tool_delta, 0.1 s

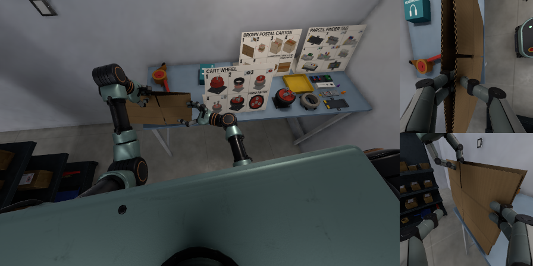R -76 595 400, -88 26 40, 41 0 91, 85, tips 0 -52 145, 12 50 146, -12 50 147. L -255 541 437, 13 93 35, -1 36 -93, 0, tips 0 -3 140, 12 -17 146, -12 -16 146. Base. Camera 814, 0 90 43, 100 0 0

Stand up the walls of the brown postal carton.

R500499501500500500499t500499500i500500501m500501500 L500495501500507517500t500489493i500519491m500518492 B500500500
